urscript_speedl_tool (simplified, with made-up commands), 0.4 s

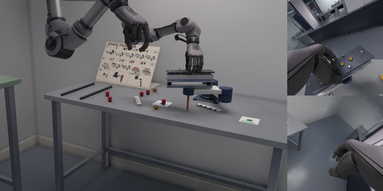R -20 156 1120, 1 100 0, 89 -1 -46, 32, tips 15 23 124, 23 71 125, 5 71 125, -11 40 66, -27 37 59. L 241 336 1630, -9 100 -2, -13 0 99, 52, tips 14 -13 124, 24 -80 125, 5 -81 125, -14 -81 122, -34 -74 109. Base. Camera 564, 1 28 96, 100 -3 0

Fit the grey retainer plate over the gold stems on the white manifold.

right: speedl(in_tool([0.000, 0.000, 0.000, 0.00, 0.00, 0.00]), a=5)
right: rq_move(169)
right: set_thumb([0.000, 0.000, 0.000])
right: set_index([0.000, 0.000, 0.000])
right: set_middle([0.000, 0.000, 0.000])
right: set_ring([0.000, 0.000, 0.000])
right: set_little([0.000, 0.000, 0.000])
left: speedl(in_tool([0.002, -0.002, 0.007, 0.00, 0.00, 0.00]), a=5)
left: rq_move(156)
left: set_thumb([0.000, 0.000, 0.000])
left: set_index([0.000, 0.000, 0.000])
left: set_middle([0.000, 0.000, 0.000])
left: set_ring([0.000, 0.000, 0.000])
left: set_little([0.000, 0.000, 0.000])
set_base([0.000, 0.000, 0.000])
